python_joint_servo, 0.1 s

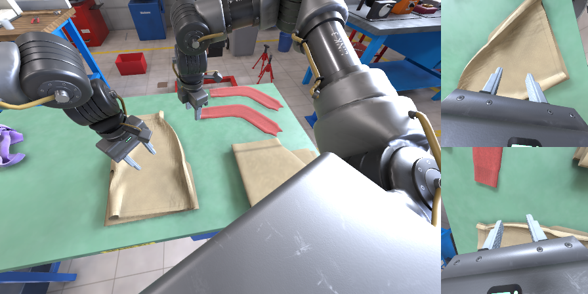R joints 114 31 -114 105 -71 5 69, 567 -238 934, 21 0 -98, -98 -5 -21, 49. L joints 109 3 -102 99 -69 18 30, 470 -19 930, -2 -13 -99, -37 92 -11, 50. Torso joints 650. Base. Head -35 52. Camera 112 -44 1339, 51 -35 -79, -57 -82 0
right.servo_j([1.989, 0.543, -1.981, 1.828, -1.238, 0.094, 1.212])
right.gripper.move(0.049)
left.servo_j([1.902, 0.053, -1.776, 1.725, -1.200, 0.306, 0.518])
left.gripper.move(0.050)
torso.move(0.650)
base.move(0.000, 0.000, 0.000)
head.move(-0.609, 0.906)

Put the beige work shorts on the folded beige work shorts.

right.servo_j([2.010, 0.483, -1.988, 1.845, -1.241, 0.154, 1.380])
left.servo_j([1.914, 0.088, -1.809, 1.666, -1.222, 0.329, 0.574])
